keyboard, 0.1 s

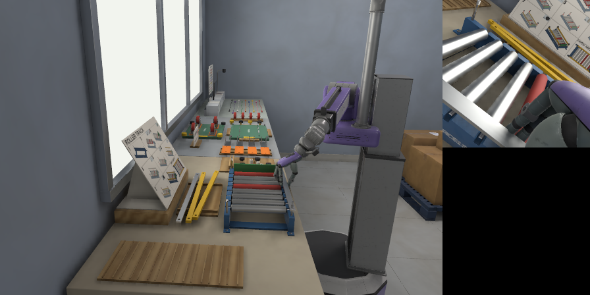R 272 544 1279, -2 99 -11, -100 -2 1, 15, tips 15 33 122, 22 63 123, 5 63 123, -12 61 120, -27 60 108. Base. Camera 633, 0 29 96, 100 -1 0

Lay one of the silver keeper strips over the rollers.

> f3 thumb 1 -1 0 index 0 2 0 middle 0 1 1 little 0 1 0
